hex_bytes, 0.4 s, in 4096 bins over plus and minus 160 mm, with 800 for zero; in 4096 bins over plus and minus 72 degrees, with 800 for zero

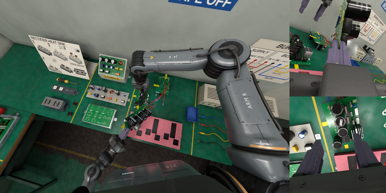R -30 625 269, -4 100 2, 98 4 -21, 56. L -102 609 -4, 59 -17 79, 70 -38 -60, 2. Base. Camera 817, 0 95 31, 100 0 0

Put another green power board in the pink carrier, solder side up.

7D0827B817D27E879167C607C7E8797B982EC6AFFF800800800
